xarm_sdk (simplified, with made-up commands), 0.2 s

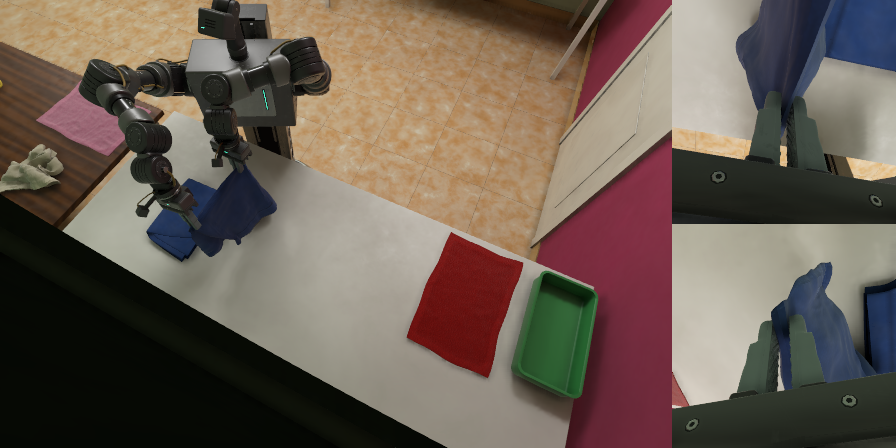R 658 -91 303, 27 25 -93, -43 -83 -35, 11. L 458 17 304, 1 -1 -100, -46 -89 0, 7. Base. Camera 1158 307 1272, -45 2 -89, 2 100 1
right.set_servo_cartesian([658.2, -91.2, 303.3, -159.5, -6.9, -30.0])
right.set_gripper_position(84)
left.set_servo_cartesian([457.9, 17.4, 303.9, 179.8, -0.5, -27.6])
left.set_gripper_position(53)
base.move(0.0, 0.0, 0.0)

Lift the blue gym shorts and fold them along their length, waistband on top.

right.set_servo_cartesian([660.8, -93.2, 303.6, -159.4, -7.4, -30.3])
right.set_gripper_position(50)
left.set_servo_cartesian([455.5, 18.3, 304.1, 179.9, 0.0, -27.6])
left.set_gripper_position(42)
